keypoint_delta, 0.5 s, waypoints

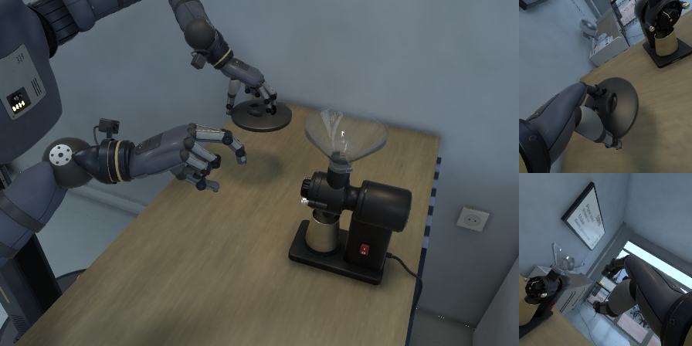R -48 394 511, 80 60 5, 59 -80 4, 55, tips 15 12 124, 24 82 125, 6 82 125, -10 40 66, -21 39 60. L -16 532 939, 9 100 -1, -99 9 14, 88, tips 14 8 124, 23 -94 126, 5 -96 126, -10 -42 56, -22 -42 51. Base. Camera 717, 1 61 79, 100 -1 0

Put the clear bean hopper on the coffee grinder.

R463509453497503500503496500t500499500r500500500l501500499 L497409434515499507483503495t501479503i500513501m499508500r500500500l501500500 B500500500
